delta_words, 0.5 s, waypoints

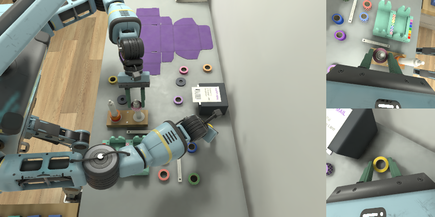R 173 866 430, 40 82 42, 72 1 -70, 41. L -111 759 481, 2 82 -57, -100 1 -2, 41. Base. Camera 882, -1 85 52, 100 1 0

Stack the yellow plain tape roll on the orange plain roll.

R left 11 up 30 near 1 ccw 1 close 6 L down 75 away 1 close 5 B500500500
